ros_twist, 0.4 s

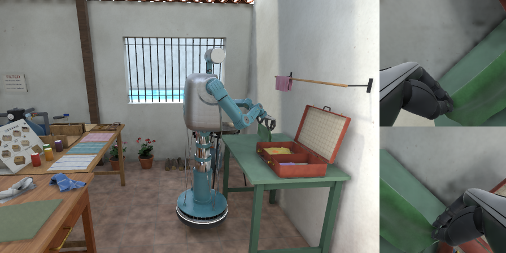R 547 -61 161, 14 -1 -99, 99 0 14, 0, tips 15 37 125, 22 51 126, 4 50 125. L 547 145 160, 14 0 -99, -99 0 -14, 0, tips 14 -39 125, 20 -45 124, 4 -51 125. Base. Camera -273 -1755 682, 9 96 -27, 100 -9 0

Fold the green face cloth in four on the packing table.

right_twist: {linear: {x: 0.023, y: 0.001, z: 0.016}, angular: {x: 0.00, y: -0.06, z: 0.00}}
right_gripper: {position: 0.000}
right_thumb: {thumb_x: 0.000, thumb_y: 0.000, thumb_z: 0.000}
right_index: {index_x: 0.000, index_y: 0.000, index_z: 0.000}
right_middle: {middle_x: 0.000, middle_y: 0.000, middle_z: 0.000}
left_twist: {linear: {x: 0.020, y: -0.001, z: 0.016}, angular: {x: 0.00, y: -0.06, z: 0.00}}
left_gripper: {position: 0.000}
left_thumb: {thumb_x: 0.000, thumb_y: 0.000, thumb_z: 0.000}
left_index: {index_x: 0.000, index_y: 0.000, index_z: 0.000}
left_middle: {middle_x: 0.000, middle_y: 0.000, middle_z: 0.000}
cmd_vel: {linear: {x: 0.000, y: 0.000}, angular: {z: 0.000}}
